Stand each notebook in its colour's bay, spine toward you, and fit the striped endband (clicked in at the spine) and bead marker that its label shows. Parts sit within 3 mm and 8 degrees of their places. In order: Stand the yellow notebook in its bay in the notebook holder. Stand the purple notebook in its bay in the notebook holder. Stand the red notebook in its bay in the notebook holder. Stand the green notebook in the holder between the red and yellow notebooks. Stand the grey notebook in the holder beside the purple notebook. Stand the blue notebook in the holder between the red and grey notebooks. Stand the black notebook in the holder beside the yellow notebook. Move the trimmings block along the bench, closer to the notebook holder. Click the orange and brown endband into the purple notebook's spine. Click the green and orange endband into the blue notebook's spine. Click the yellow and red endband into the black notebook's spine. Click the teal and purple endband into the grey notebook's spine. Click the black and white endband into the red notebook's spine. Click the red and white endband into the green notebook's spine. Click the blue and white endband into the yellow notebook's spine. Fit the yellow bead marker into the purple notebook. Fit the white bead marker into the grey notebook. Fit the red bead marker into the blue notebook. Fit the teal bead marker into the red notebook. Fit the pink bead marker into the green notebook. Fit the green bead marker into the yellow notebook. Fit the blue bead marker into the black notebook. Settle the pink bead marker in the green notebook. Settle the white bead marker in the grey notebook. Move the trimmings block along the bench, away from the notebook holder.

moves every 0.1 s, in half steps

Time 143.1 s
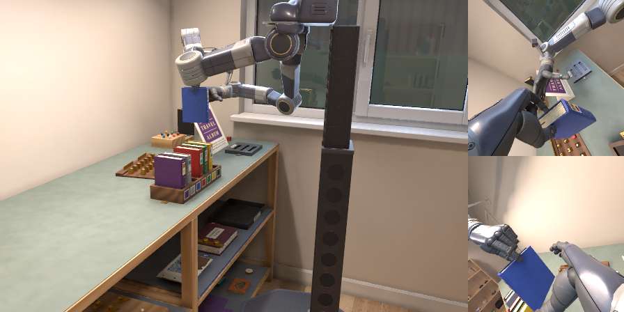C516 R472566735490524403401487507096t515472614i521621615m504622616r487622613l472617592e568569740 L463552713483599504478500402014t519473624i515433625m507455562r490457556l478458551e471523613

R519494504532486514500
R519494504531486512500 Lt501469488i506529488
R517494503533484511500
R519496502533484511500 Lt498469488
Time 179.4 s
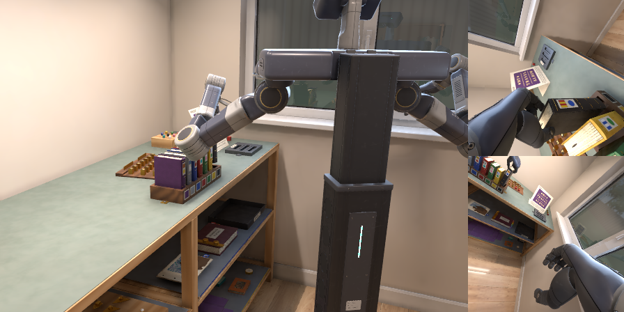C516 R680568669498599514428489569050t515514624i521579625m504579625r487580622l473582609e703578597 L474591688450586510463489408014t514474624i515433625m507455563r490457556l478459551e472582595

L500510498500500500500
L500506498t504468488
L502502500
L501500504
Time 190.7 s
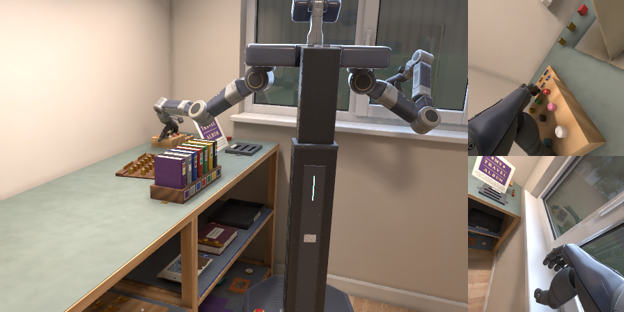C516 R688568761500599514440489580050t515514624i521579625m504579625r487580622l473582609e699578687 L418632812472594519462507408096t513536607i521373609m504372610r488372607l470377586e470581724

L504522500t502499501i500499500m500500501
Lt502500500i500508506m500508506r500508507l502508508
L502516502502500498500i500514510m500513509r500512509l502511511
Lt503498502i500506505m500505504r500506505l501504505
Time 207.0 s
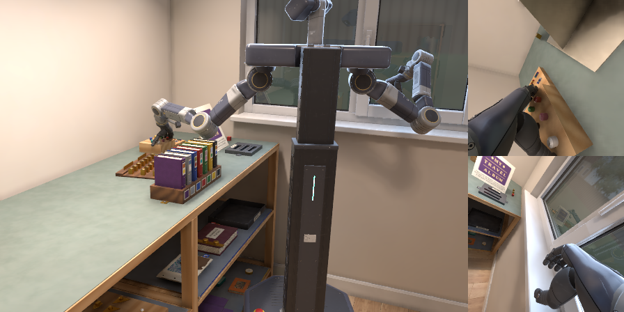C516 R688568761500599514441489580050t515514624i521579625m504579625r487580622l473582609e699578687 L414632783461591509461492408096t514528614i520377612m504379616r487379613l472386595e474590702

hold
L487506502
L477506506t501476510m500512504r501506503
L468508508
L458508509t496476509r499507503
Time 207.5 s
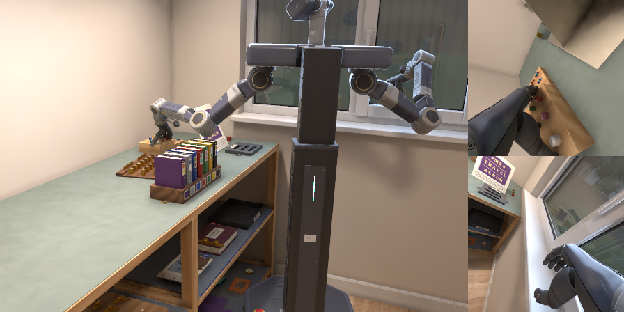C516 R689568761500599514441489580050t515514624i521579625m504579625r487580622l473582609e699578687 L412632784461592509461492408096t518528614i521378612m506379617r488379613l472386595e472588705

L455510509503496500500
L455510506t493476509r499507503
L456510502
L455510501
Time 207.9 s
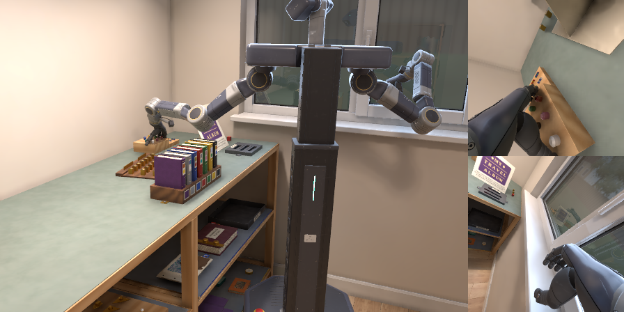C516 R689568761500599514441489580050t515514624i521579625m504579625r487580622l473582609e699578687 L405632786461592509462492408096t516528614i521377612m506379617r488380613l471386595e469584710

L455510498
L456510496500498500500
L459510494t495477509i501509504r500507503
L460512492
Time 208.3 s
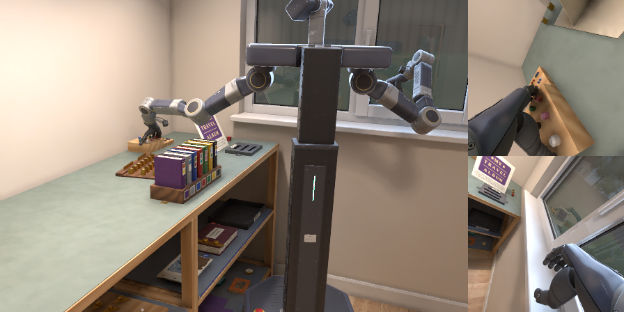C516 R689568761500599514441489580050t515514624i521579625m504579625r487580622l473582609e699578687 L398631786461592508462492408096t515527614i521377612m506379617r488379613l471386595e466578715

hold
hold
L487510493
hold
Li502508505m498513503r500508504
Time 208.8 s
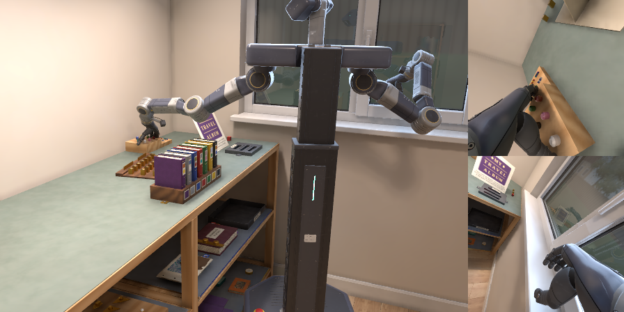C516 R689568761500599514441489580050t515514624i521579625m504579625r487580622l473582609e699578687 L396631786460591508462492408096t515527614i521377612m506379617r489379613l471386595e465576717

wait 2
Lr499510504 B497501500
B492503500
B486505500
L487512485t496479508m497513503 B481507501
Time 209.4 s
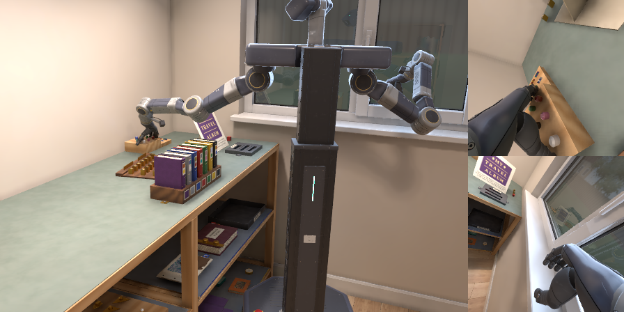C516 R688569759500599513441489580050t515514624i521579625m504579625r487580622l473582609e698578683 L394631785460591508462492408096t513527614i521377612m505378616r488379613l471386595e464576715

L490510482501498499500 B475509501
L491510483t501480508m498514504 B470510500
B465512500
Lt504480508r500512505 B460514500
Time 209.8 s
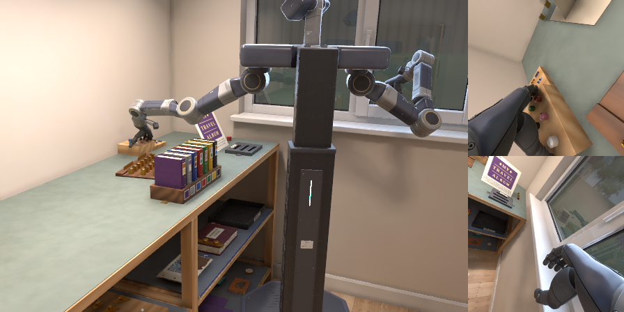C516 R682568746500599514441489580050t515514624i521579625m504579625r487580622l473582609e693578671 L389632772460591509462493408096t510526614i521377612m504378616r487378613l471386595e459575702

B456515501
B452517500
Lt504481508i501509504 B448518500
B444520500
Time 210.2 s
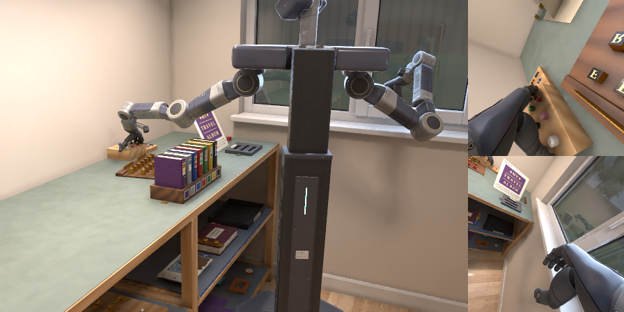C516 R675568725500599514440489580050t515514624i521579625m504579625r487580622l473582609e685578650 L381632751460591509462492408096t512526614i521376611m504378616r487379613l471386595e451575681

B441521501
B438522501
B436522500
B434523500
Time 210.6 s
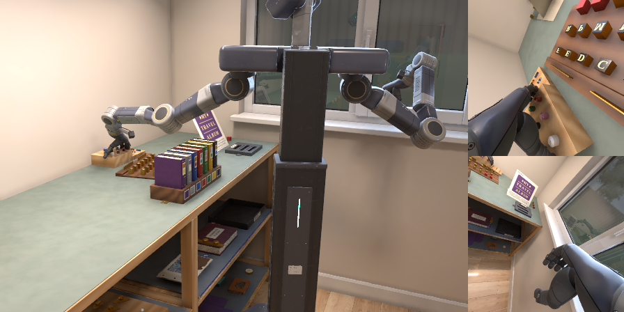C516 R664568698500599514440489580050t515514624i521579625m504579625r487580622l473582609e675578623 L371632724460591508462492408096t513527614i520377611m504378616r487379613l471386595e441575654

B433524500
B432524500
B431524500
Lt503482508m499514504r501512505 B431524501
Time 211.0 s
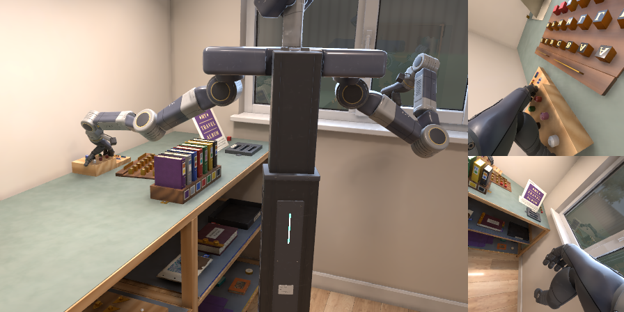C516 R653568669500599514440489580050t515514624i521579625m504579625r487580622l473582609e663578594 L359632694460591508462492408096t513527614i520377611m504378616r487379613l471386595e430575625

B432524501
B433524500
B434524500
B435523500
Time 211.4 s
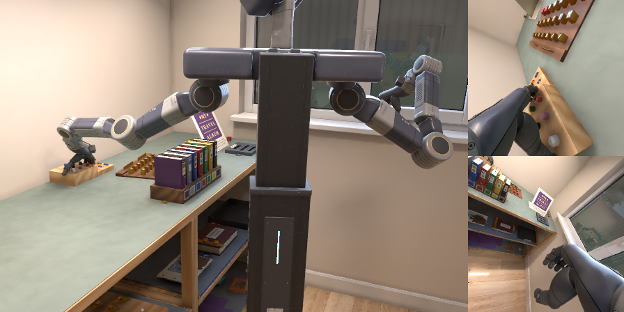C516 R642568639500599514440489579050t515514624i521579625m504579625r487580622l473582609e652578565 L348631664460591508462492408096t513527614i520377611m504378617r487379614l471386595e418575595

B437522500
B440521501
B443520501
B447519500
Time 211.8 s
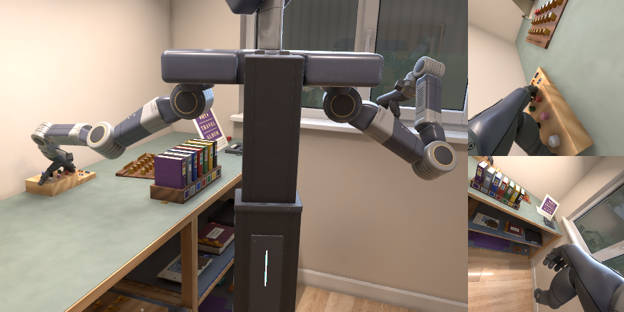C516 R631568613500599514440489579050t515514624i521579625m504579625r487580622l473582609e642578538 L337631637460591508463492408096t514527614i520377611m503379617r487380614l471386595e408575569

B451518499
B455516500
B459514500
Lt501482508i501509505m499514504r501512505l500500501 B463513500
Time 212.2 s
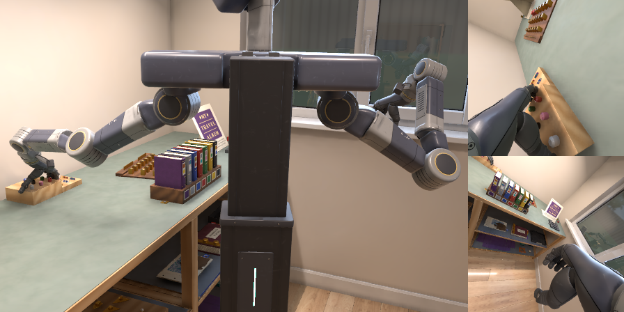C516 R624568593500599514440489579050t515514624i521579625m504579625r487580622l473582609e634578518 L330632617460591508463492408096t514527614i520377611m503379617r487380614l471386595e400575549

B468511500
B473509501
B479507500
B485506500
